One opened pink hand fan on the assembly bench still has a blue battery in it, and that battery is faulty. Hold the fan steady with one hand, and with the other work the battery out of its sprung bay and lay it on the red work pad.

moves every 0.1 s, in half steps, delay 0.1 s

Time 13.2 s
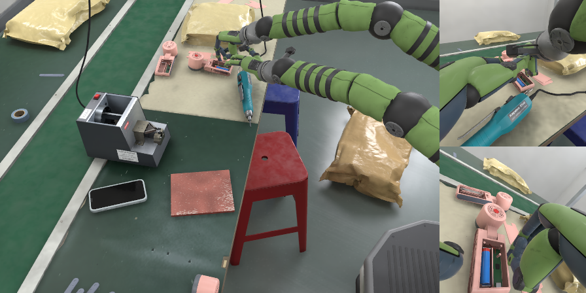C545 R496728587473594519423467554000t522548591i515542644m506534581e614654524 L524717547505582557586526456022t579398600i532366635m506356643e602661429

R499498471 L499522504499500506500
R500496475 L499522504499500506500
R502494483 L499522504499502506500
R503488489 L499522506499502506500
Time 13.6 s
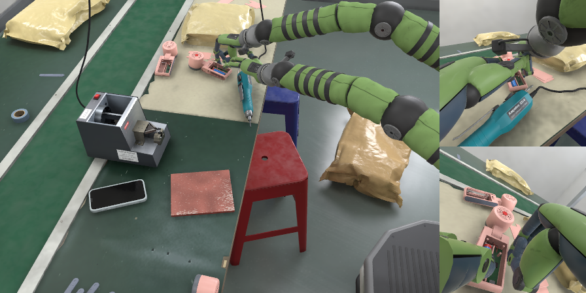C545 R496728583473594519423467554000t522548591i515542644m506534581e613652520 L523721548502583556585528455021t579397600i532366635m506356643e602664431

R505476495 L497522505499502506500
R505464495 L499522504499502506500
R502456483 L499522502498502507500
R496458468498500500500 L499520502498502507500
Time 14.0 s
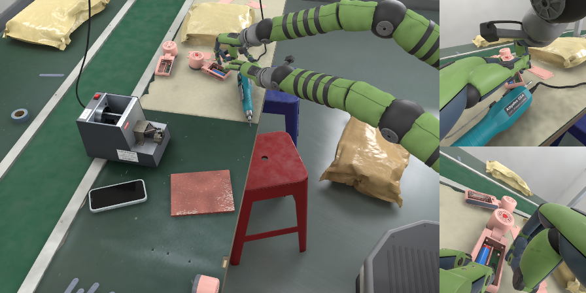C545 R496725582473594519423467554000t522548591i515542644m506534581e614650519 L523725549500583556583531454021t579397600i532366635m506356643e602668432

R480468460 L498520500499500506500
R466480461 L498518500499500506500
R462494470 L500512500
R468500477 L500508500
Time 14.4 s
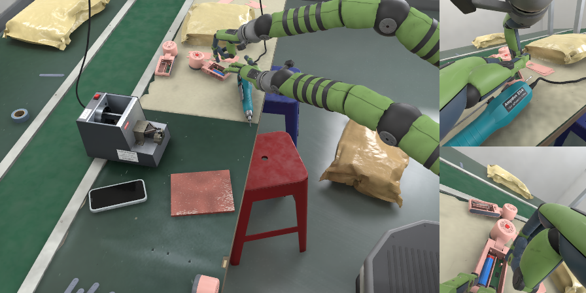C545 R494720577473594518423467554000t522548591i515542644m506534581e614648517 L522729550498584555582533453021t579397600i532366635m506356643e602672433

R480502486 L502502500
hold
hold
hold
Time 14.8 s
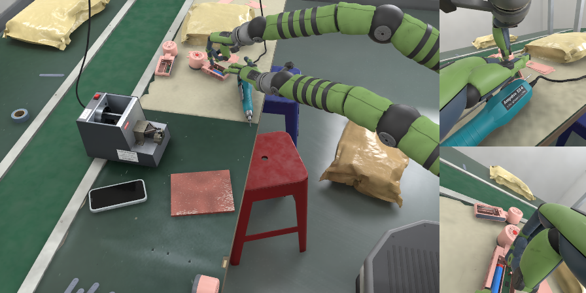C545 R489721574473594518423467554000t522548591i515542644m506534581e611653516 L521730550497584555581534453021t579397600i532366635m506356643e602673434

hold
R501498498499500496500 L505510503500502502500
R500500498499498494500 L508522506499502502500
R498500499496496491500 L508530506
R498502499496494491500 L505524505
